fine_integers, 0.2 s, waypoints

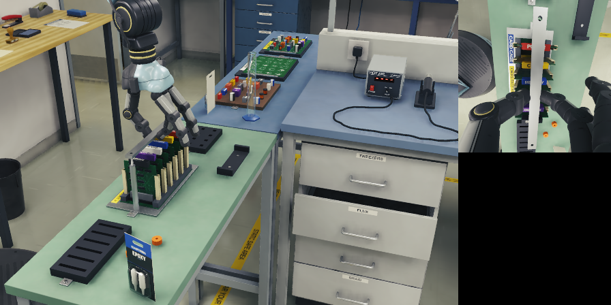R 521 -276 901, 5 -5 -100, 76 -65 7, 11, tips 0 -18 175, 30 94 177, 0 17 177, -30 94 176. Camera 258 -1472 1470, 32 83 -46, 93 -36 0
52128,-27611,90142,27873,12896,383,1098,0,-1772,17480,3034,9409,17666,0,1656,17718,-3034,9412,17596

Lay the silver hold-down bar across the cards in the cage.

52147,-27606,89777,27869,12896,396,58,0,1075,16001,3034,9470,17627,0,-2552,15122,-3034,9423,17587
